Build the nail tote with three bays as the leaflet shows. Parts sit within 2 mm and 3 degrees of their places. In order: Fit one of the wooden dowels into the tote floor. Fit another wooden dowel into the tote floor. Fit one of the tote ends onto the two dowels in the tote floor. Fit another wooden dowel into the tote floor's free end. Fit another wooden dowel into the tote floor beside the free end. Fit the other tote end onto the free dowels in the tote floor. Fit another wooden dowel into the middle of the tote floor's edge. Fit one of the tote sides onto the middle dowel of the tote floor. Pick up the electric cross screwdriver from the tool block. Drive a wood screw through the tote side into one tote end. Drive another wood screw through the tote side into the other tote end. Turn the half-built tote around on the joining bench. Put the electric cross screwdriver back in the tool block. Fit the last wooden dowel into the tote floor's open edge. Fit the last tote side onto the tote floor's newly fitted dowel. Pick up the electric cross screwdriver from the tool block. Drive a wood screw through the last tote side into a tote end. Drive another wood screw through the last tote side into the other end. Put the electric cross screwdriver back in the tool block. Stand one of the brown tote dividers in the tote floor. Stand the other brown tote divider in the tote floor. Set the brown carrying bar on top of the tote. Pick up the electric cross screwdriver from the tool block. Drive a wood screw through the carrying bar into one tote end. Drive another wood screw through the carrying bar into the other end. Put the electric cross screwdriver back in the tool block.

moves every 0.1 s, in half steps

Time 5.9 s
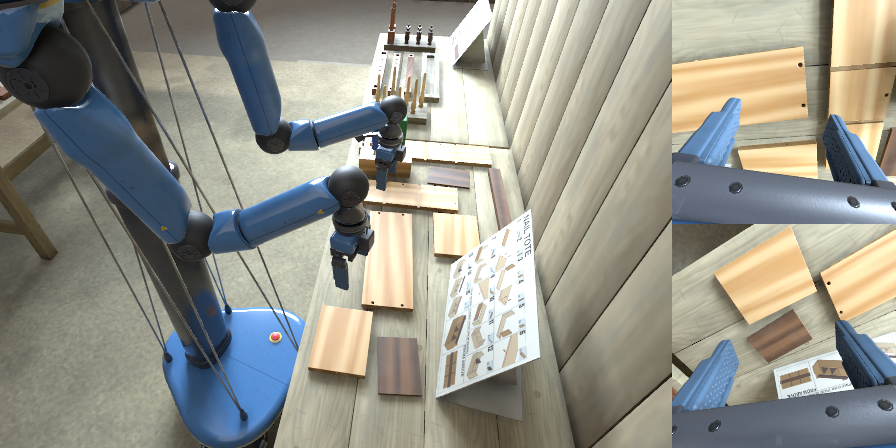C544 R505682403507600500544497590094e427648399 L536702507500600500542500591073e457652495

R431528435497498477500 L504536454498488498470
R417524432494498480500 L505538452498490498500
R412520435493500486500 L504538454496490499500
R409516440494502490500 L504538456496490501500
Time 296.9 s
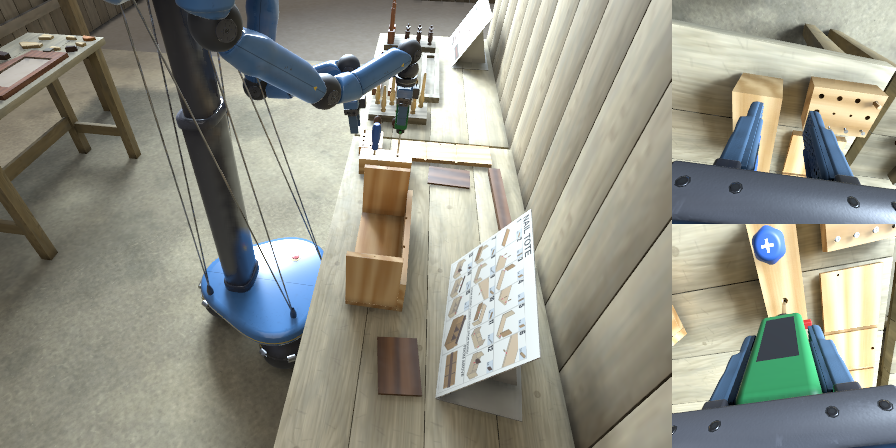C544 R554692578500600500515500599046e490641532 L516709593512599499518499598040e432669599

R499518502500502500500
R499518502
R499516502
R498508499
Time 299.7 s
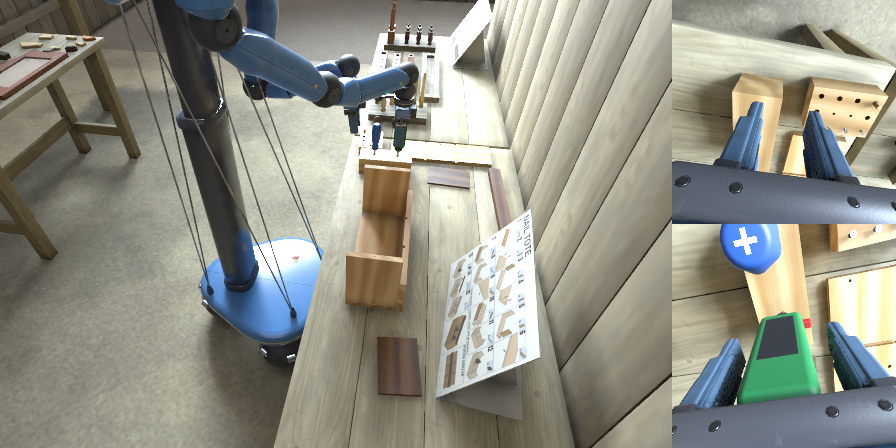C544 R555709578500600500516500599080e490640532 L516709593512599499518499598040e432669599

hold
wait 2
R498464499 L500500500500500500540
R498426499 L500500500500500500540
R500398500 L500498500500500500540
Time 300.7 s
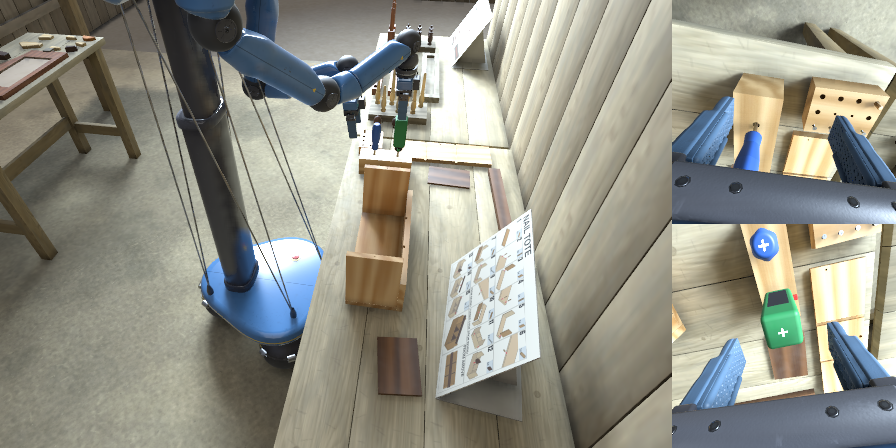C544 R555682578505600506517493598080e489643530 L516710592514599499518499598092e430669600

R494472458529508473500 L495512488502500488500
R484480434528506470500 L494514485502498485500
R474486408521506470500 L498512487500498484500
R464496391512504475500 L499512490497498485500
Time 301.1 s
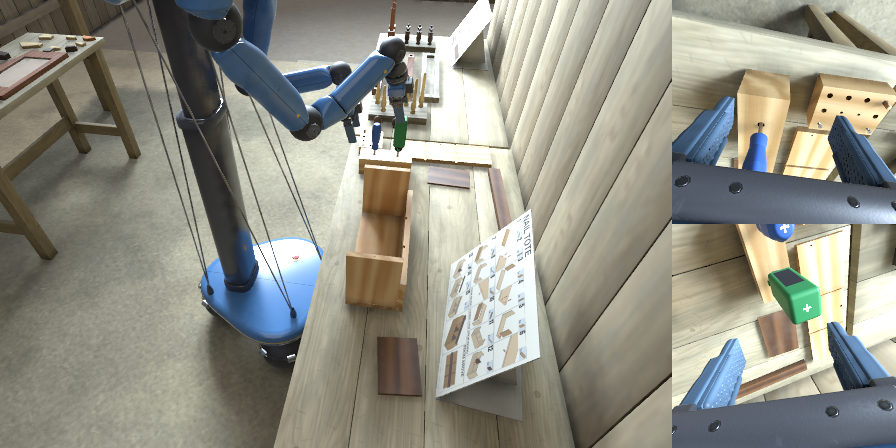C544 R551677564527593524518471594080e474659515 L516712590524597500516496599092e423666603

R457508384503502479500 L499514493496498486500
R451516386495498481500 L501514494496498486500
R442522390487496486500 L501512494497496485500
R435526395484492491500 L501512494497496485500
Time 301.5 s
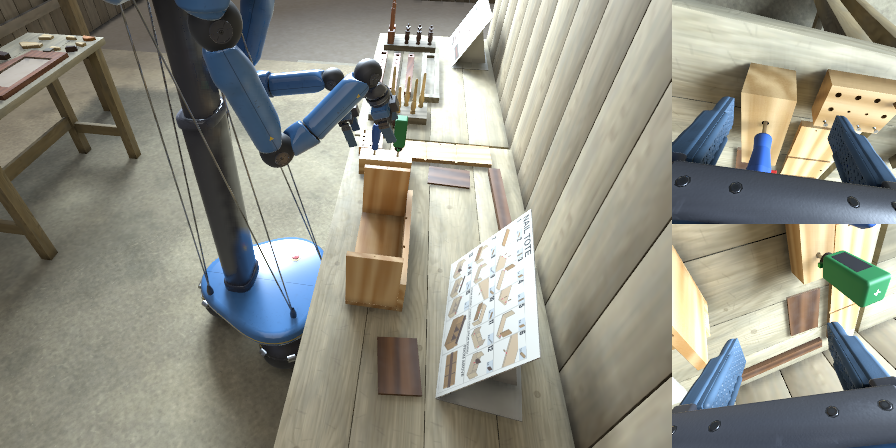C544 R541680540539589523513470595080e455669500 L516715588534594498514497599092e417664605

R427532397482488495500 L501514494496498486500
R423538400479488497500 L501514494496498486500
R426542399477488503500 L504512493496498486500
R430546399478490511500 L504514493496498486500
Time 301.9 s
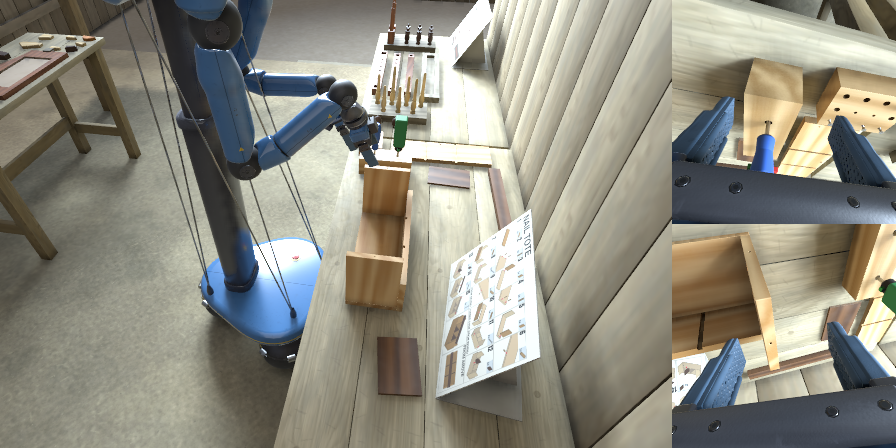C544 R525687518539591514503484599080e434672492 L516718587544590496512499599092e413661607

R434550397481496514500 L504512493496500486500
R436552393482502515500 L503512495497502489500
R436552393485506519500 L503512495499502490500
R435550395488510521500 L502510492499502490500
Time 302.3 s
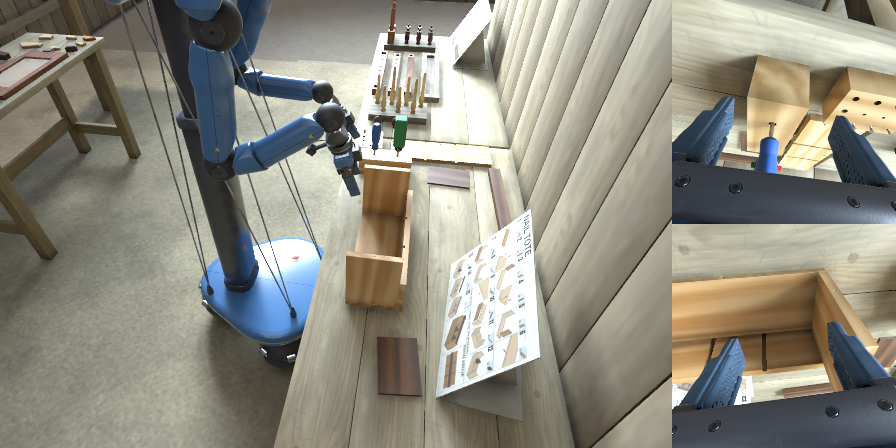C544 R510698495528596502504496600080e419671491 L517721585552585494512500599092e410660609

R431550398493516521500 L502510492498504492500
R433546410496518520500 L503510495499504493500
R443538429497516517500 L503508495499504493500
R458526452498512512500
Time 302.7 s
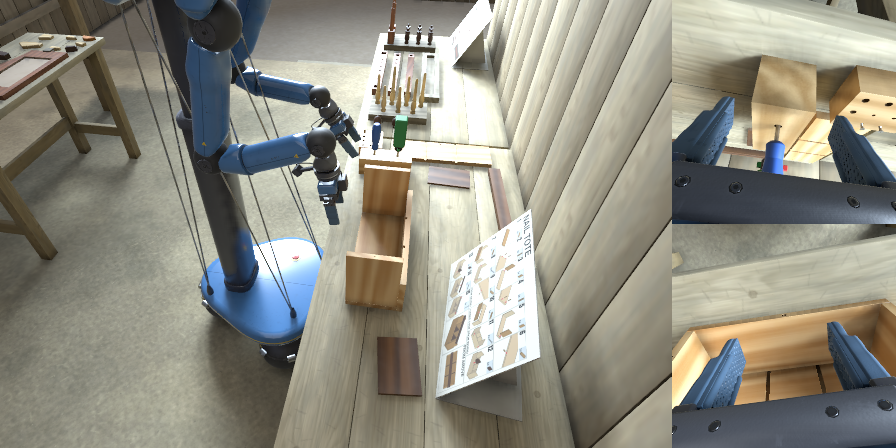C544 R497707477515599497516500599080e413669497 L518723584556582492515500599092e409659611

R479514477
R494504494
L500500500
hold
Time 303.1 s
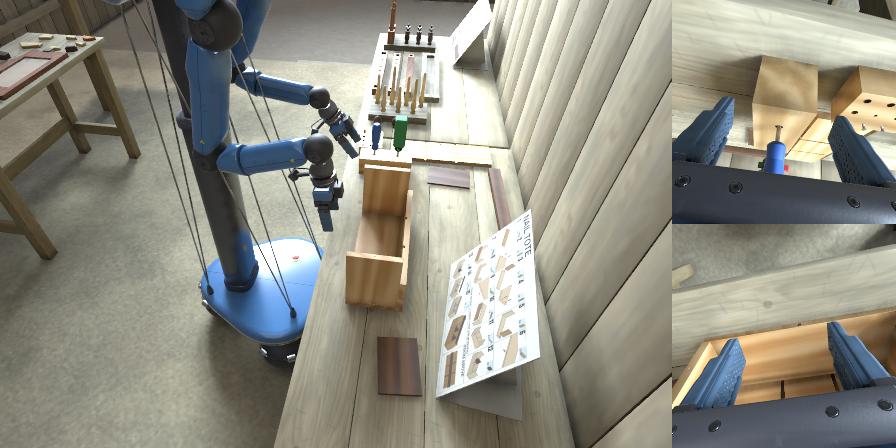C544 R494708474512599496518501598080e413669498 L518724584557582491516500599092e409659611

hold
hold
R501502498
hold
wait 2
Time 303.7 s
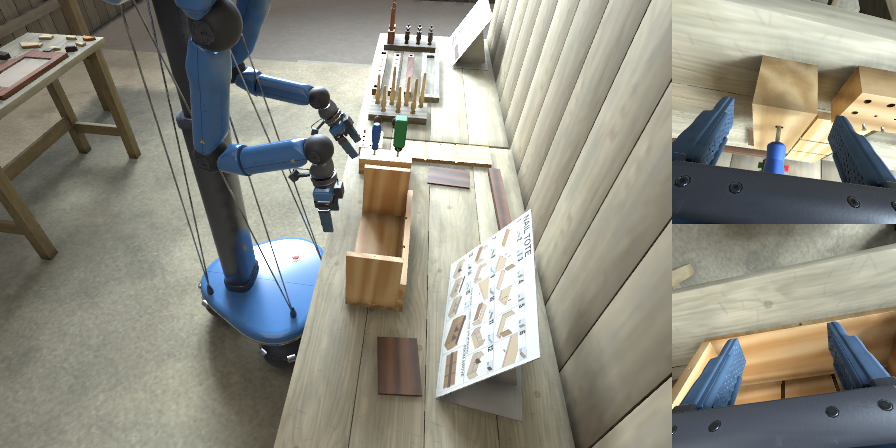C544 R494709474512599496518502598080e413669498 L518724584557582491516500599092e409659611

L517520498
L533542498
L539554496
L538552494
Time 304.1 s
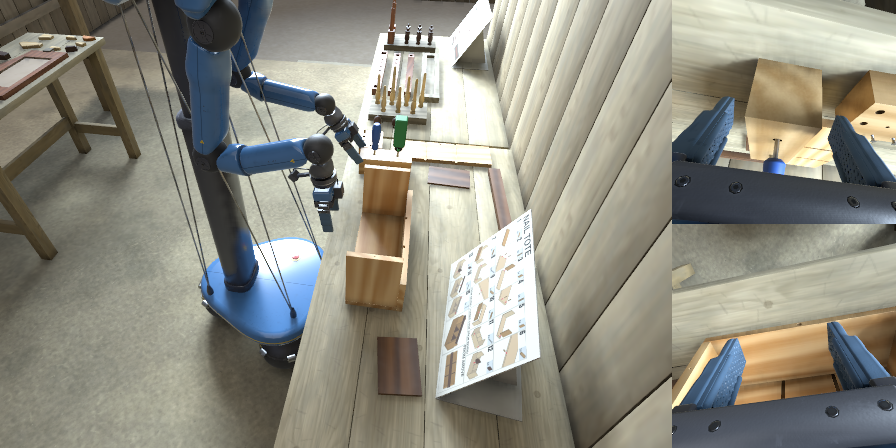C544 R494709474512599496518502598080e413669498 L523731583557582491516500599092e415663608

L530540496
L517526498
L507512499
hold
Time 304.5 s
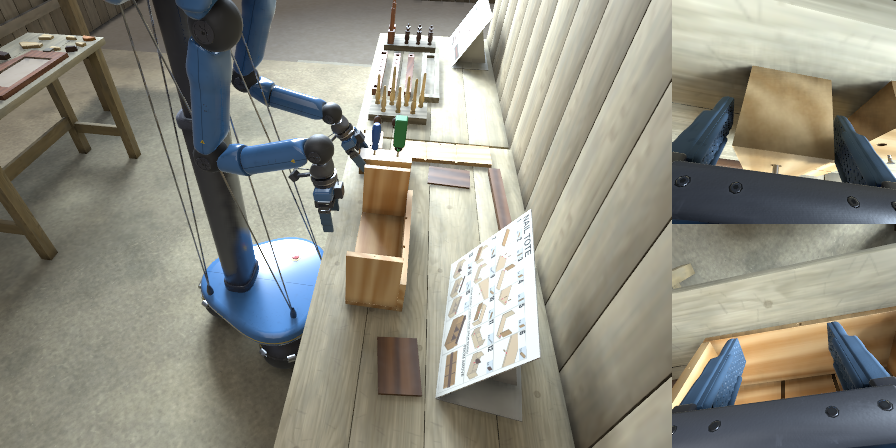C544 R494709474512599496518502598080e413669498 L528738582557582491516500599092e421665606

hold
hold
L500500500500500500460
L500500500500500500460
L500500500500500500460
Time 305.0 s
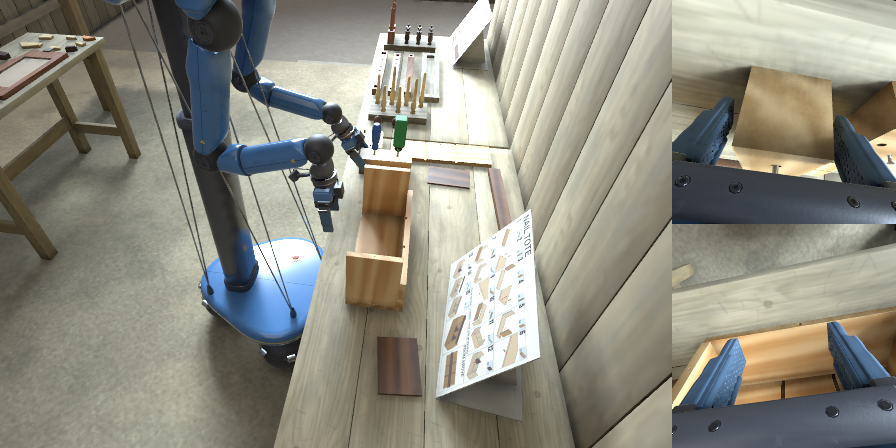C544 R494709474512599496518502598080e413669498 L528738582557582491516500599092e421665606

hold
L500498500500500500460
L500498500500500500460
L500498500500500500490
L500498500500500500490
L500498500500500500490
hold
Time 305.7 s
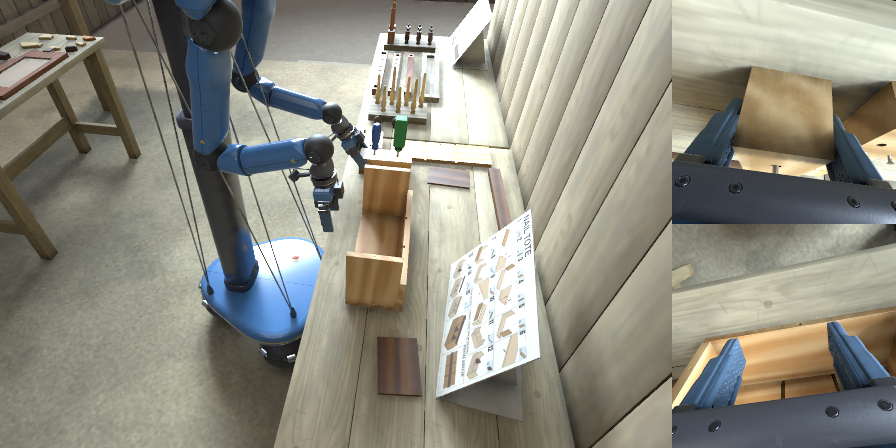C544 R494709474512599496518502598080e413669498 L528738582557582491516500599074e421665606

hold
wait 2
L497498489
L496498479
L495498472
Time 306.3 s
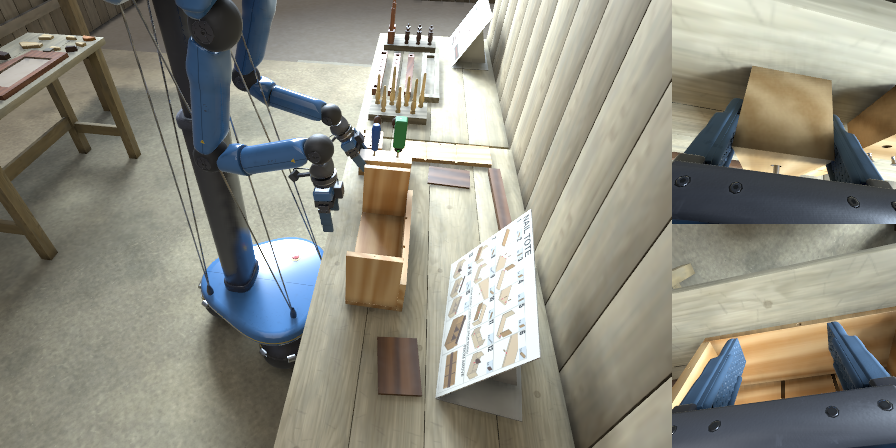C544 R494709474512599496518502598080e413669498 L527738580557582492514500599074e421665608

L495498472
L494498469
L494498469
L495498472
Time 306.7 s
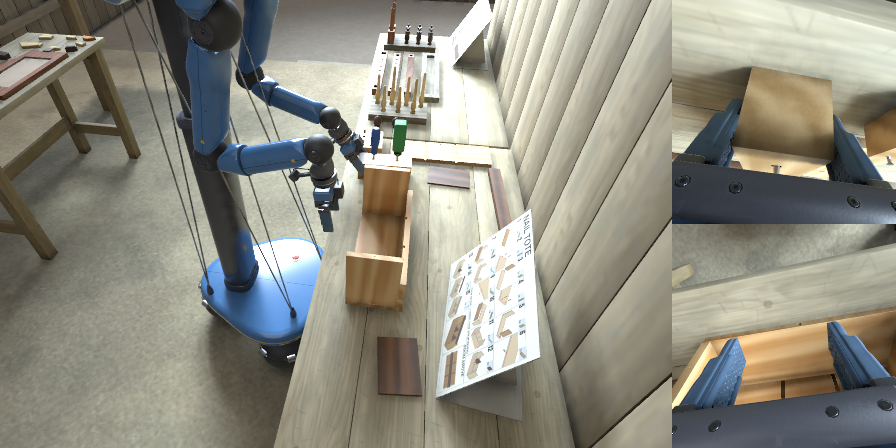C544 R494709474512599496518502598080e413669498 L526738574556582492515500599074e424666611

L494498474
L494498474
L494498474
L494498474
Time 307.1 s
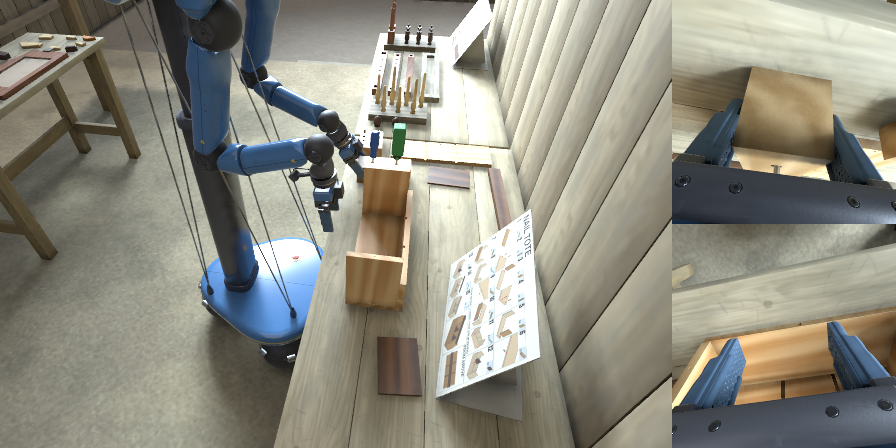C544 R494709474512599496518502598080e413669498 L525738569556582492514500599074e427666614

L497498473
L497498473
L495498472
L494498474
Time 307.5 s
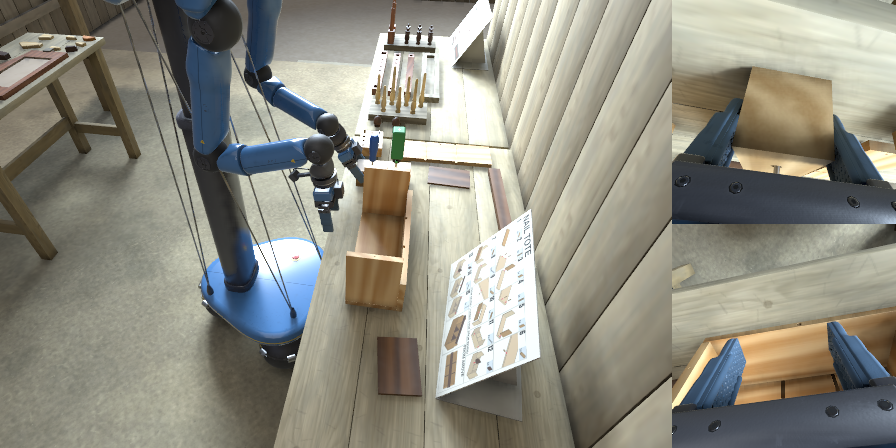C544 R494709474512599496518502598080e413669498 L524738563556582492514500599074e431667615

L495496472
L496496475
L497496473
L494496474499502497500
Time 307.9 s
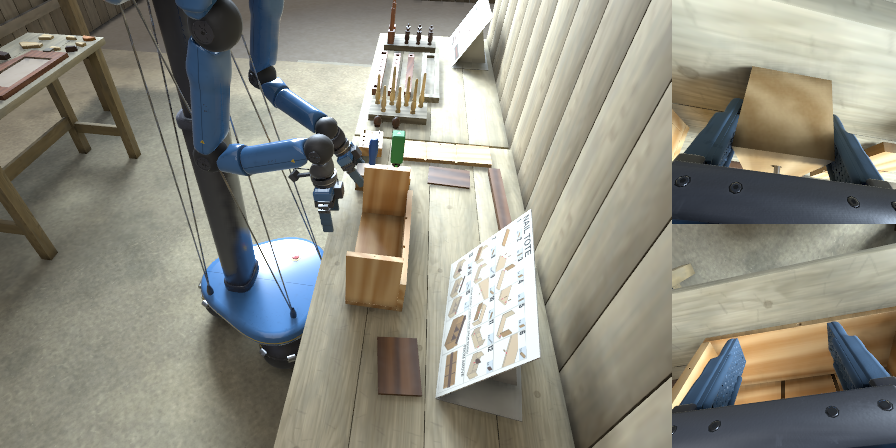C544 R494709474512599496518502598080e413669498 L523738558556582492515500599074e434668616

L494496474
L496496475
L496496475
L497496485
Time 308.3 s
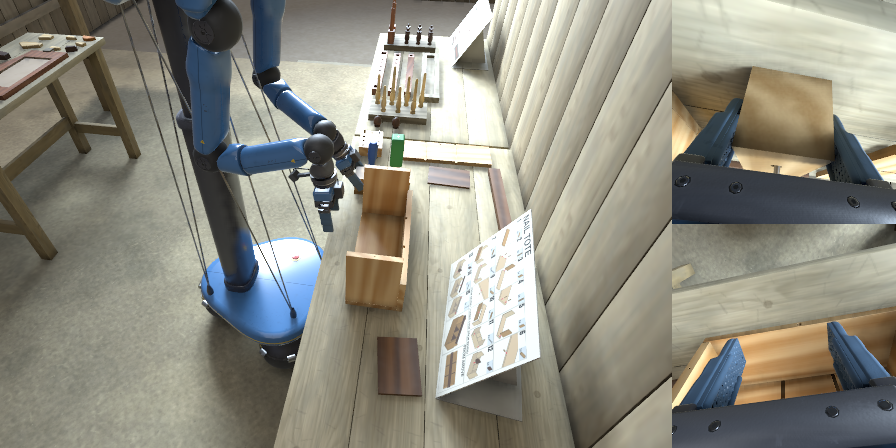C544 R494709474512599496518502598080e413669498 L522738553556582491515500599074e438669616

hold
hold
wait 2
L498496499501502498518
hold
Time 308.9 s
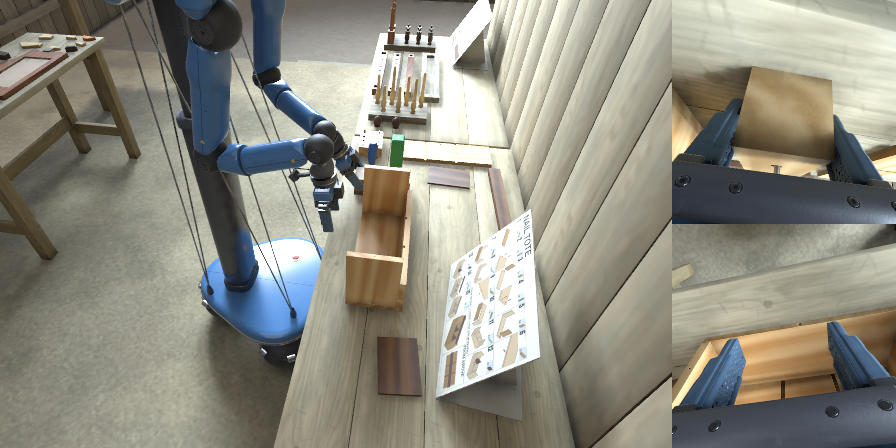C544 R494709474512599496518502598080e413669498 L522738553557582491515500599074e438669616

hold
hold
hold
hold
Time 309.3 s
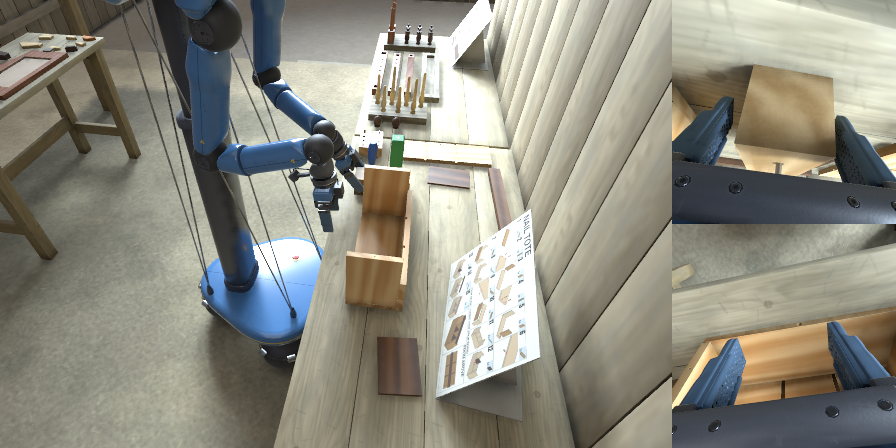C544 R494709474512599496518502598080e413669498 L522737552557582491516500599092e438668616

hold
hold
hold
L482474504
L462446506
